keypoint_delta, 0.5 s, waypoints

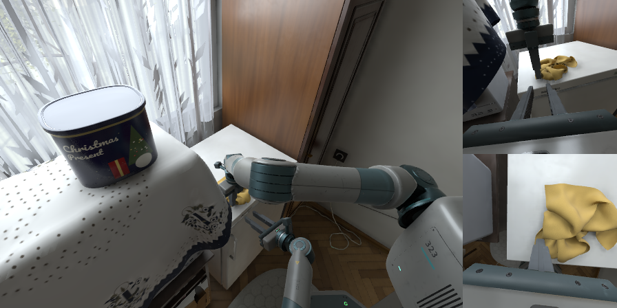R 25 867 628, -1 100 2, 72 -1 69, 0. L 104 834 533, -57 37 73, 79 0 61, 33. Camera 1731, 2 67 74, 100 -2 0

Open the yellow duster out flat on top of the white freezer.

R497450515476500499496500521 L494500506500500500500500500
